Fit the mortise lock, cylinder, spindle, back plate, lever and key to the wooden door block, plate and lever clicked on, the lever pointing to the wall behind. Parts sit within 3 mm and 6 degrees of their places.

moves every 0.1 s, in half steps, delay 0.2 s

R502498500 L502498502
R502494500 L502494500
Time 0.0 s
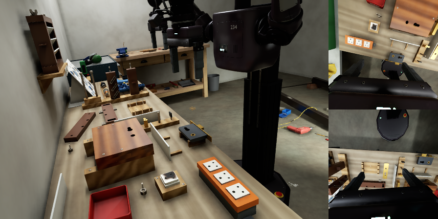C522 R492530524500600500547500412110e522458595 L512538407500600500453500588110e586467426

R502480502e499482496 L504480501e493484503
R504464503e499464496 L504462503e494466501
R504454503e497456495 L504454503e493458503
R504456503e497458493 L504456501e491462502
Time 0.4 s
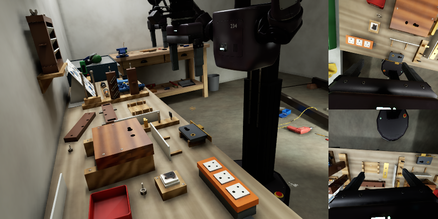C522 R492526524500600500547500412110e523454595 L512533407500600500453500588110e586463426

R502466500e493462494 L502466500e492466498
R502482500e493476496 L500482502e492480498
hold
hold
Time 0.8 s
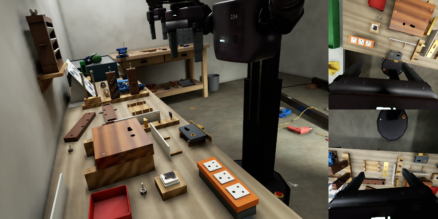C522 R492518524500600500547500412110e522447595 L512526407500600500453500588110e586455426

hold
hold
hold
B503504500
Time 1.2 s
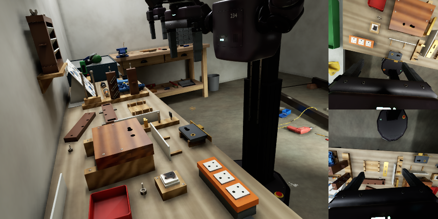C522 R492518524500600500547500412110e522447595 L512526407500600500453500588110e586455426

B509512500
B516524501
B523534501
B529542502
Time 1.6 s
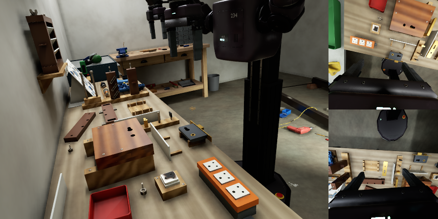C522 R492518520500600499547499412110e521447588 L511525402500600499453501588110e585455420

B532548502
L504498501 B534551502
B534550501
B532547502
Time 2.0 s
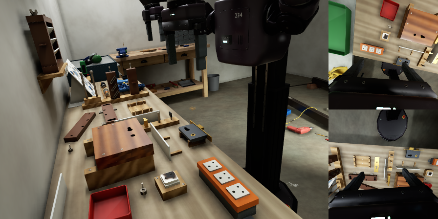C522 R489519492500600500548500412110e519447563 L509527375500600500452500588110e583456395

B528541502
B524534501
B517525500
B510515500
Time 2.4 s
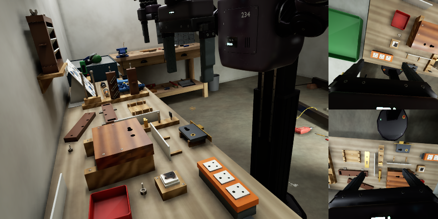C522 R487518469500600501548501412110e516447541 L508527351500600500452500588110e582455372

hold
R502498511
hold
hold
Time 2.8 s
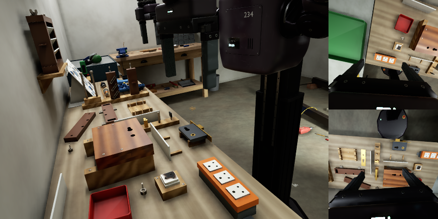C522 R487518465500600500548500412110e516447537 L508526348500600500452500588110e582455368

hold
hold
hold
hold
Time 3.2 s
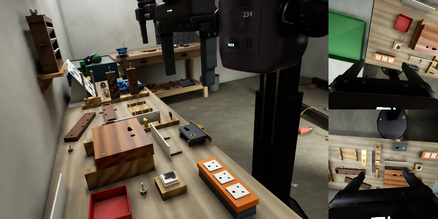C522 R486518465500600500548500412110e516447536 L507527348500600500452500588110e581455368

hold
hold
hold
R497500505498496502500
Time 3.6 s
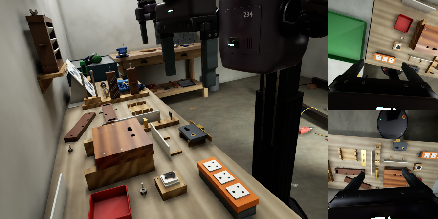C522 R487518465500600500548500412110e516447536 L508526348500600500452500588110e581455368

R493500515495488505500
R489502526490478508500
R485504534487470512500
R485508536485462515500
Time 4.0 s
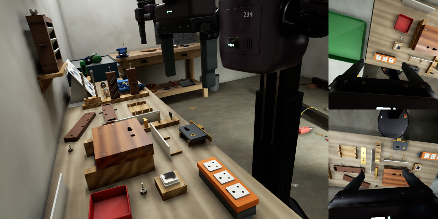C522 R485519468497600496556498417110e516449542 L507526348500600500452500588110e581455368

R487512532482456519500
R493514525481452521500
R499514514481450523500
R504514501481452525500
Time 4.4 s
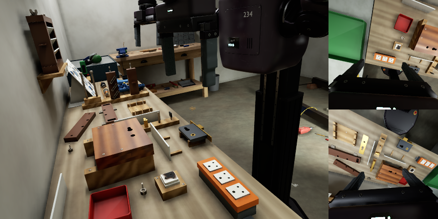C522 R481521475488597480580498440110e518459559 L507526348500600500452500588110e581455368

R509514494483458525500e507558546
R510510490487466522500
R513504488491474516500
R510502490494484509500
